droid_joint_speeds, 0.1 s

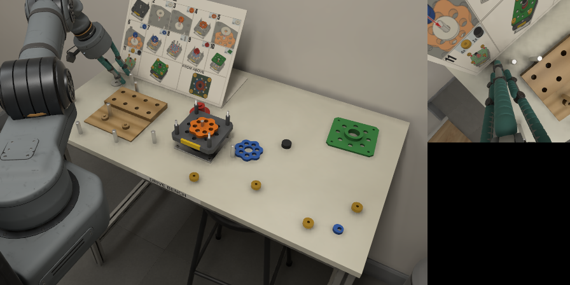R joints -33 -9 82 39 -46 64 38, 682 364 23, 37 -20 -91, -1 -98 21, 26. Torso joints 844. Base. Camera -147 -461 781, 63 36 -69, 49 -87 0

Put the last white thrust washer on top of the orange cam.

[0.06, -0.29, -0.25, 0.58, 0.04, -0.23, 0.42, 0.79, -0.001, 0.000, 0.000, 0.00]
